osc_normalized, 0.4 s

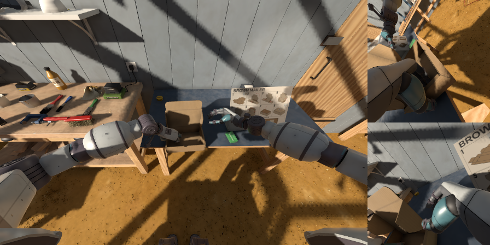R 676 -177 944, 1 91 -42, 100 -1 0, 35, tips 22 30 154, 30 85 155, 6 85 154. L 595 90 830, 35 12 -93, -6 99 11, 50, tips 21 -23 153, 30 -93 155, 6 -93 155. Base. Head 0 49. Camera 140 0 1517, 66 0 -75, 0 -100 0

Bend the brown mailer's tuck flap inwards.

[-0.089, -0.170, 0.200, -0.245, 0.033, 0.146, 0.38, 0.000, 0.009, 0.001, 0.000, 0.000, 0.000, 0.000, 0.000, 0.000, -0.001, -0.002, -0.003, 0.000, 0.000, 0.000, 0.04, 0.000, 0.000, 0.000, 0.000, 0.000, 0.000, 0.000, 0.000, 0.000, 0.000, 0.000, 0.000, 0.000, 0.000]
